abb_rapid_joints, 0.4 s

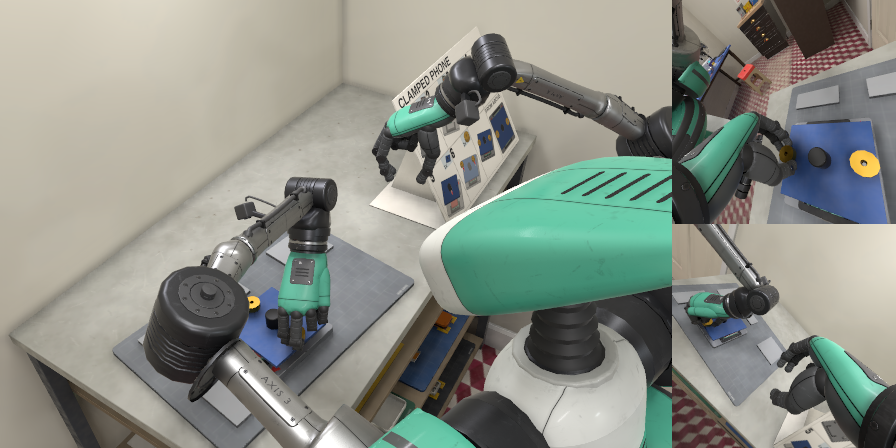R joints 124 64 -73 117 -81 82 -154, 468 -160 251, 1 0 -100, 84 54 1, 34, tips 15 22 124, 24 71 125, 6 72 125, -10 41 66, -21 39 60. L joints 123 16 -109 86 121 -113 -161, 458 80 63, 0 0 -100, 68 -73 0, 21, tips 16 -29 124, 24 -65 125, 6 -65 125, -10 -42 56, -22 -42 51. Torso joints 153. Base. Camera -58 425 795, 59 -49 -64, -65 -76 -1
T_ROB_R: MoveAbsJ [124.0,63.6,-72.8,117.3,-81.2,82.3,-154.3], vmax, fine, tool0;
T_ROB_R: g_MoveTo 34.1;
T_ROB_R: Set_thumb [15.1,22.3,124.3];
T_ROB_R: Set_index [23.8,71.3,125.3];
T_ROB_R: Set_middle [6.0,71.5,124.9];
T_ROB_R: Set_ring [-9.8,40.6,66.0];
T_ROB_R: Set_little [-21.4,38.8,59.6];
T_ROB_L: MoveAbsJ [123.4,15.8,-109.4,86.0,121.3,-113.3,-161.1], vmax, fine, tool0;
T_ROB_L: g_MoveTo 20.5;
T_ROB_L: Set_thumb [16.2,-29.1,124.5];
T_ROB_L: Set_index [24.3,-64.5,125.2];
T_ROB_L: Set_middle [6.3,-64.8,124.6];
T_ROB_L: Set_ring [-10.0,-42.1,56.0];
T_ROB_L: Set_little [-21.9,-42.3,50.9];
Set_torso [153.5];
Set_base [0.0,0.0,0.0];

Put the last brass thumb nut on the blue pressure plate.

T_ROB_R: g_MoveTo 33.9;
T_ROB_R: Set_thumb [15.2,21.7,124.3];
T_ROB_R: Set_little [-21.2,38.8,59.7];
T_ROB_L: MoveAbsJ [123.4,16.0,-109.4,85.8,121.6,-113.3,-160.4], vmax, fine, tool0;
T_ROB_L: g_MoveTo 22.5;
T_ROB_L: Set_thumb [15.8,-27.6,124.5];
T_ROB_L: Set_index [24.1,-66.0,125.2];
T_ROB_L: Set_middle [6.3,-66.0,124.8];
T_ROB_L: Set_ring [-10.0,-42.2,56.0];
T_ROB_L: Set_little [-21.6,-42.3,50.8];
Set_base [0.1,0.0,0.0];
